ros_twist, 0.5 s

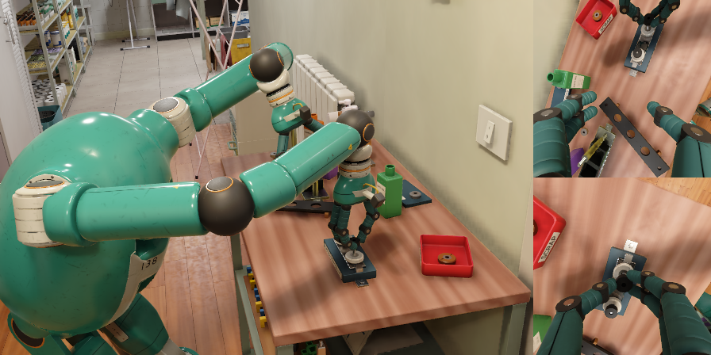R 568 51 77, 1 0 -100, -65 -76 -1, 12, tips 0 -15 145, 12 14 146, -12 15 147. L 443 200 171, 40 -3 -91, -65 -72 -26, 69, tips 0 44 146, 12 -43 146, -12 -43 147. Base. Camera 752 -947 688, -31 85 -42, 95 31 -6

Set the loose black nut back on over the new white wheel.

right_twist: {linear: {x: 0.002, y: 0.000, z: -0.018}, angular: {x: 0.00, y: 0.00, z: 0.00}}
right_gripper: {position: 0.000}
right_thumb: {thumb_x: 0.000, thumb_y: 0.000, thumb_z: 0.000}
right_index: {index_x: 0.000, index_y: 0.000, index_z: 0.000}
right_middle: {middle_x: 0.000, middle_y: 0.000, middle_z: 0.000}
left_twist: {linear: {x: 0.000, y: 0.000, z: 0.000}, angular: {x: 0.00, y: 0.00, z: 0.00}}
left_gripper: {position: 0.070}
left_thumb: {thumb_x: 0.000, thumb_y: 0.000, thumb_z: 0.000}
left_index: {index_x: 0.000, index_y: 0.000, index_z: 0.000}
left_middle: {middle_x: 0.000, middle_y: 0.000, middle_z: 0.000}
cmd_vel: {linear: {x: 0.000, y: 0.000}, angular: {z: 0.000}}
